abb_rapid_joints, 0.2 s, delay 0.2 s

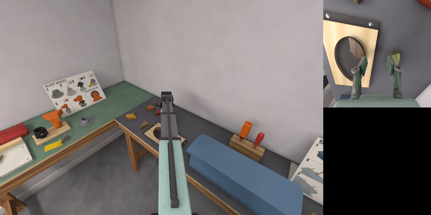R joints 49 89 166 108 0 -89 120, 528 -557 65, 0 0 -100, 19 -98 0, 52. Torso joints 637. Base. Camera 11 103 822, 52 -61 -60, -76 -65 0
MoveAbsJ [49.3,88.8,166.4,107.9,0.0,-88.9,119.7], vmax, fine, tool0;
g_MoveTo 51.9;
Set_torso [637.0];
Set_base [0.0,0.0,0.0];

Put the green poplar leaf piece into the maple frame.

MoveAbsJ [52.8,88.3,187.8,130.4,0.2,-88.4,135.6], vmax, fine, tool0;
Set_base [-0.1,0.0,0.0];
